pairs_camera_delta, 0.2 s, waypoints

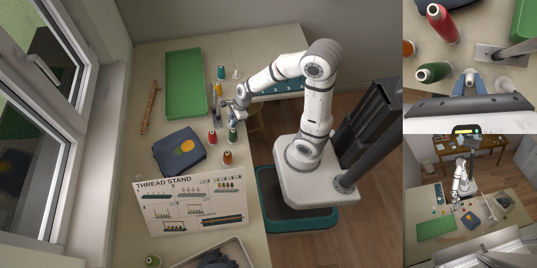R 151 -55 1261, -18 58 79, -32 -80 51, 21. Base. Camera 1907, -11 -51 -85

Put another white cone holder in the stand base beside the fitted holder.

position x=+17 y=-34 z=-14 rotation rx=+0.9 ry=+4.8 rz=+7.0 grip=-4 | base forward=+0 left=+0 turn_left=+0.0
